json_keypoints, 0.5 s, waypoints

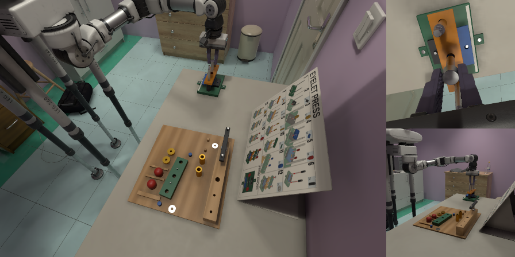R 725 248 148, 0 0 -100, -100 5 0, 21. Base. Camera 851 -489 639, -19 56 -81, 97 26 -5
{"arm": {"points": [724.6, 247.8, 267.6, 745.1, 247.2, 147.6, 704.3, 249.1, 147.6]}, "base": [0.0, 0.0, 0.000]}

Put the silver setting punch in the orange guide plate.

{"arm": {"points": [724.7, 247.8, 253.5, 734.8, 247.6, 133.5, 714.9, 248.6, 133.5]}}
